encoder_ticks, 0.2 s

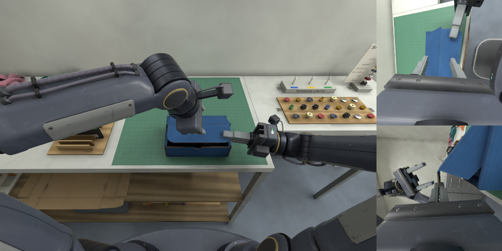R joints 34 16 14 125 68 80 -62, 369 -112 967, 17 99 3, 15 1 -99, 2. L joints -12 12 41 103 -33 55 -32, 386 -35 1015, 42 -32 -85, -90 0 -44, 56. Torso joints 367. Base. Head 0 49. Camera 49 -1 1378, 66 0 -75, 0 -100 0
2432,2235,2204,3465,2821,2957,1347,2,1913,2183,2515,3224,1678,2676,1688,56,367,0,0,2048,2047,2605

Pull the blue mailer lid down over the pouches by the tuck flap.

2428,2224,2201,3465,2820,2956,1397,15,1859,2230,2504,3229,1605,2664,1776,56,367,0,0,2048,2047,2605
